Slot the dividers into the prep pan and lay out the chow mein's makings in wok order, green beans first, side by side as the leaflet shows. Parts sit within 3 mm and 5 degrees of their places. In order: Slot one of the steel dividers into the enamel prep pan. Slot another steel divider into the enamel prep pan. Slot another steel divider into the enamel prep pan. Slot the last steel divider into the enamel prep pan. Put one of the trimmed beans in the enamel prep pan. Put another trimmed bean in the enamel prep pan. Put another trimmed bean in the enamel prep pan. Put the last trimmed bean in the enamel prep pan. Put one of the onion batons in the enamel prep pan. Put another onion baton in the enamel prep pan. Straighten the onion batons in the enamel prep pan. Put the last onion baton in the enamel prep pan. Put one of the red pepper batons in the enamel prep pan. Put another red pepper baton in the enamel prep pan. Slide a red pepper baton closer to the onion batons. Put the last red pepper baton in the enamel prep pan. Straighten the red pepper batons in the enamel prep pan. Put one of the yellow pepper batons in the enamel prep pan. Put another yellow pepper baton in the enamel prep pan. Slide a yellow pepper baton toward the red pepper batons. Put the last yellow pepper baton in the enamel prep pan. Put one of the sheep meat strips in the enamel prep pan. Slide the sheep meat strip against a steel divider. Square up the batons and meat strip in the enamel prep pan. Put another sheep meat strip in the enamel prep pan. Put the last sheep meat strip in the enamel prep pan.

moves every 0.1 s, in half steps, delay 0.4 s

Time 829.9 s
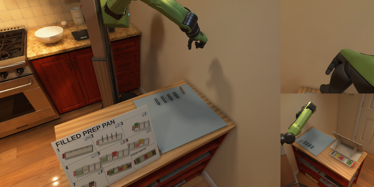C544 R578617466494594533598499521016t515525624i516569625m506543574r490540566e495537448

R502546500e500544500
R502546500e500544500
R502544500e500544500
R500544502e500544500
R500546500e500544500
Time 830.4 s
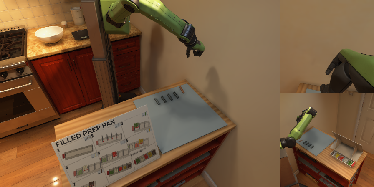C544 R578630466494594533598499521016t515525624i516569625m506543574r490540566e495549448

R502542500e500544500
R502542500e500542500
R502544502e500544500
R500546502e500544498
R500546500e500544500
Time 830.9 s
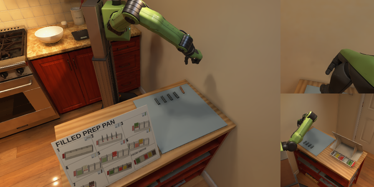C544 R578642466494594533598499521016t515525624i516569625m506543574r490540566e495562448

R502544500e500544500
R502546500e500544500
R502546500e500544500
R500546500e500544498
R500544500e498544500
